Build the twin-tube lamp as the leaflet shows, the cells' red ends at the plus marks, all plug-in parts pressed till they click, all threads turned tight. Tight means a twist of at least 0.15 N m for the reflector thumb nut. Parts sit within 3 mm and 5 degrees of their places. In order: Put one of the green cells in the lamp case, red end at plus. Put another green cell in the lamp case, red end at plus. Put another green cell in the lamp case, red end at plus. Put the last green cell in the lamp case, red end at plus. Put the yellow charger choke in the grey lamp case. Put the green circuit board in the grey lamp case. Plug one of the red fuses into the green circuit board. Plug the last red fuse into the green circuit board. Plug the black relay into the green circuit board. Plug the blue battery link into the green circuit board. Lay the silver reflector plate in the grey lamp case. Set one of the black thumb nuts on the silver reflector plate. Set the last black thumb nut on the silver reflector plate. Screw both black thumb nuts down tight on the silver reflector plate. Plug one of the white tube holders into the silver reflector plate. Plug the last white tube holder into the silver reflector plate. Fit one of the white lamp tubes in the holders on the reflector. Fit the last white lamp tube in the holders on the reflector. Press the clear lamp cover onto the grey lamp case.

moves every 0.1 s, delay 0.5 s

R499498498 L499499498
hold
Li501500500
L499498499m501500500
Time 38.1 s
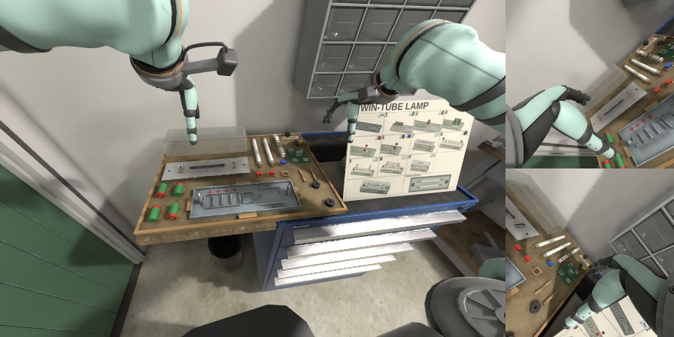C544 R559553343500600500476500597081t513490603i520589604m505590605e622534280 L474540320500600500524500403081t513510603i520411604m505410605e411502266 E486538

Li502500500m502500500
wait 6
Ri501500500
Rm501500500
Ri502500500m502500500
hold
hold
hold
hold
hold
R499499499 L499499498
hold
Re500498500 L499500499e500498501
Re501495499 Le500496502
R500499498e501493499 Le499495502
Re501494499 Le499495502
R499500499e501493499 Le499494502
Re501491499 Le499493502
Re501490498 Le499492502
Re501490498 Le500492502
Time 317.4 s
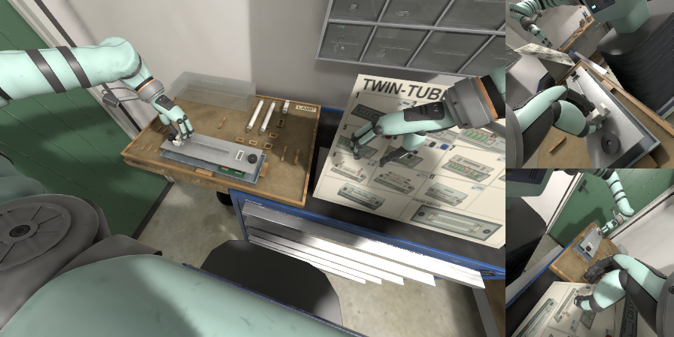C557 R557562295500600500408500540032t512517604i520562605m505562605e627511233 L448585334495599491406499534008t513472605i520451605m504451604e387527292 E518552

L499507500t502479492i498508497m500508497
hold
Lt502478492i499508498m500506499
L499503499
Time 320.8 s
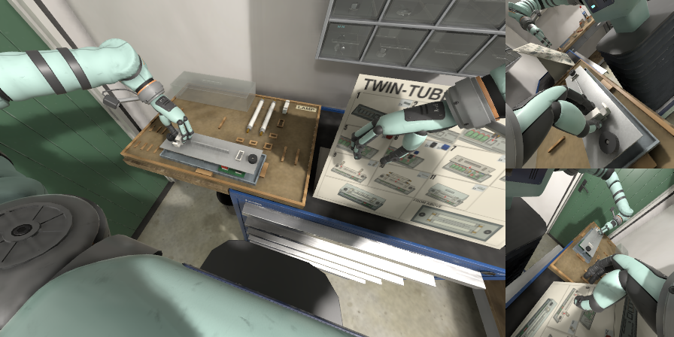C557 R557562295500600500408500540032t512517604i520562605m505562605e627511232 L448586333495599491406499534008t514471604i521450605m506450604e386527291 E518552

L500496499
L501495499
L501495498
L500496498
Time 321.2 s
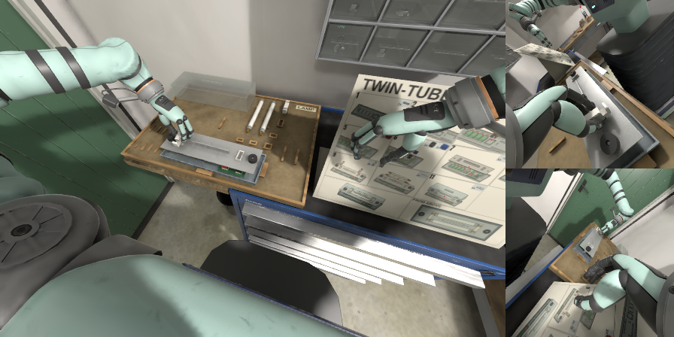C557 R557562295500600500408500540032t512517604i520562605m505562605e627511233 L448585333495599491406499534008t514472604i521451605m504451605e387527292 E518552

Lm500510495
hold
hold
hold
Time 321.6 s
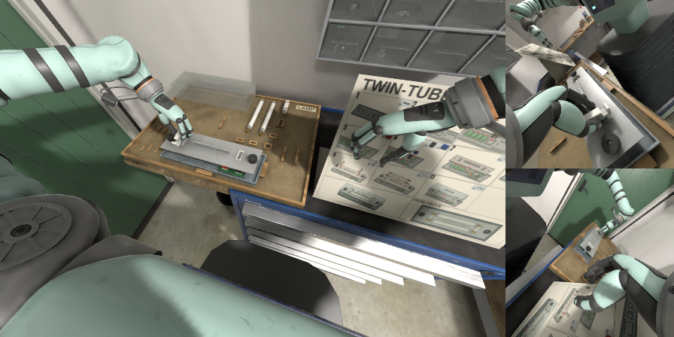C557 R557562295500600500408500540032t512517604i520562605m505562605e627511233 L448584333495599491406499534008t513471604i521450605m504451605e386527291 E518552

L501499500497500502500e503508507
L501500500494499503500i497512495e503520511
L501500500493499503500e502527511
L500500500493499503500e502529511
L501500500493499503500e504532510
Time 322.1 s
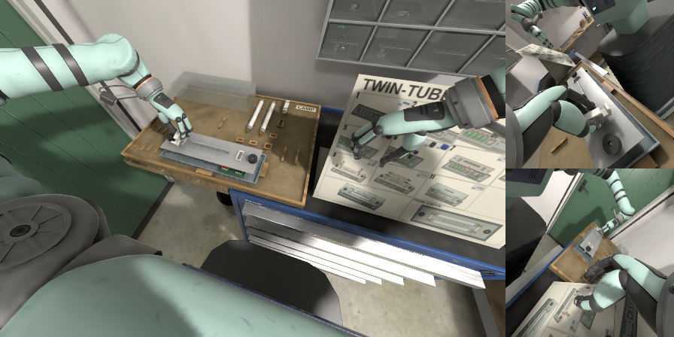C557 R557562295500600500408500540032t512517604i520562605m505562605e627511233 L448584333495599491406499534008t513471604i521450605m504452605e386527291 E518552

L501500500493498503500e506538511
L501500499495499503500e508541510
L500500499497499502500e508538507
L499500500e506527503
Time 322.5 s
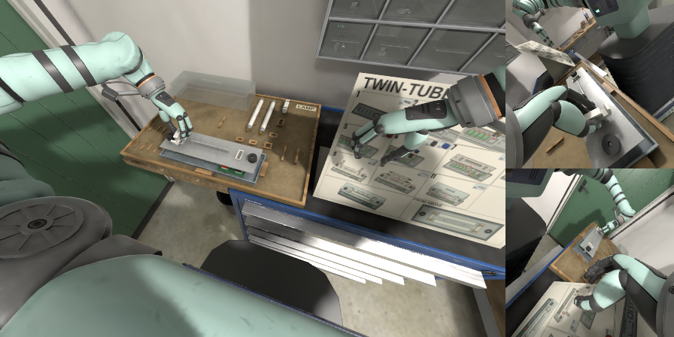C557 R557561295500600500408500540032t512517604i520562605m505562605e627511232 L448583333491598482406498533007t513471604i521451605m504452605e387536295 E518552

L499500499499499501500t503479492m500510494e504514502
hold
hold
hold
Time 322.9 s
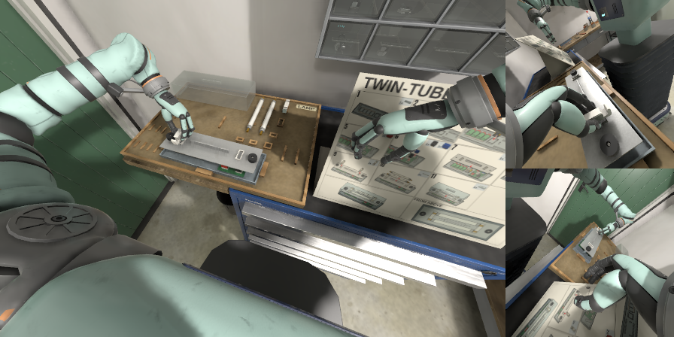C557 R557561295500600500408500540032t512517604i520562605m505562605e627511232 L448584333488596473405497532007t513471604i521451605m504452605e389553298 E518552

L500497498504500499500
L500496497508500499500
L500497495509499499500
L500498495509499498500
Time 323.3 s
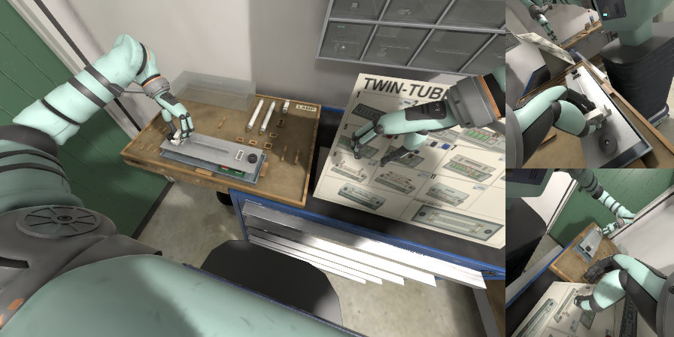C557 R557561295500600500408500540032t512517604i520562605m505562605e627511233 L448585334487595472405496530007t513472605i521451605m504452604e390556298 E518552

L500499497507499498500
L500499498504500499500
hold
hold
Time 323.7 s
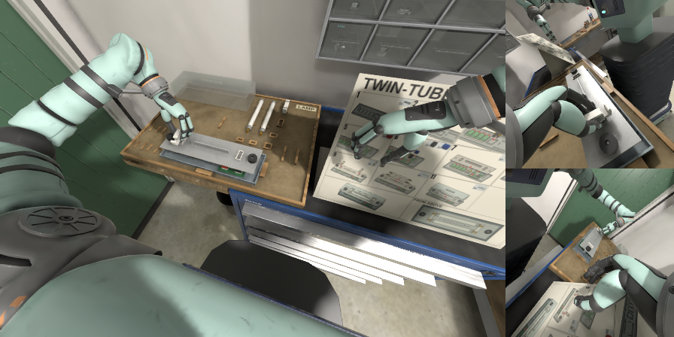C557 R557561295500600500408500540032t512517604i520562605m505562605e627511232 L448584333488597479405495530007t513472605i521451605m504453604e388556295 E518552

hold
L500498498
hold
hold
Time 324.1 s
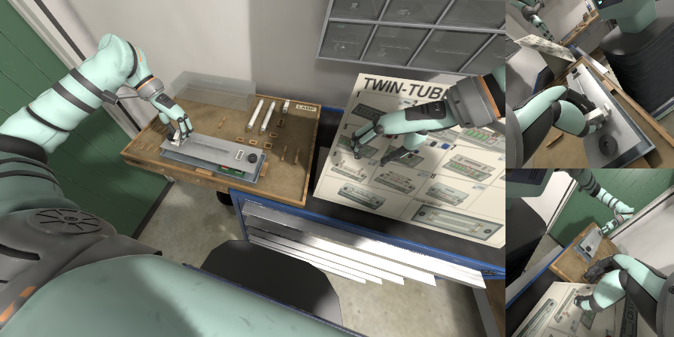C557 R557561295500600500408500540032t512517604i520562605m505562605e627511233 L448584333491599488404494528007t513472605i521451605m504453604e386558293 E518552

hold
L501499499499501503500
L502500499497502505500
hold
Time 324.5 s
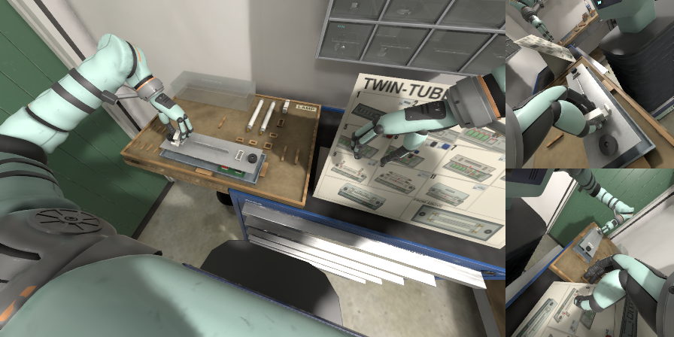C557 R557561295500600500408500540032t512517604i520562605m505562605e627511233 L448584333491599487404494528007t513472605i521451605m504453604e386557293 E518552

L501500499
L500500498t502478491i497512495
hold
hold
hold
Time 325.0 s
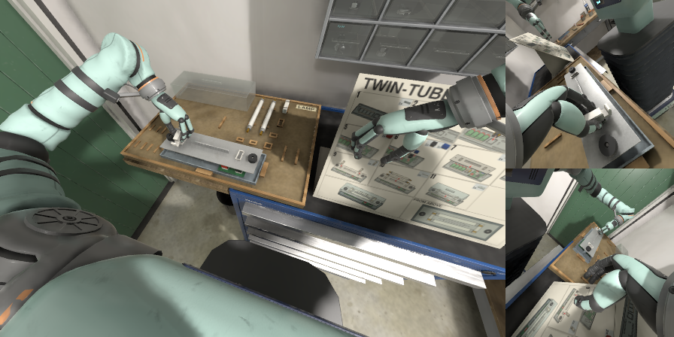C557 R557561295500600500408500540032t512517604i520562605m505562605e627511233 L448584333486598485405491530007t513472605i521451605m504453604e388556295 E518552

hold
hold
hold
Lt501489497i498506498m501505498
